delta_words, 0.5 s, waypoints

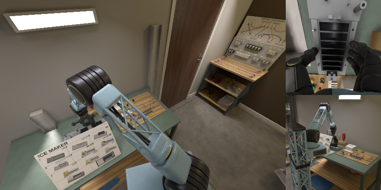R -445 859 494, 0 100 -1, -53 1 85, 97, tips 0 -61 176, 30 58 178, 0 60 178, -30 60 178. Base. Camera 928, 0 69 73, 100 0 0

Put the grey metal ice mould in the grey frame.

R up 16 tipaway 0 close 1t500500500i500500500m500499500r500499500 B500500500
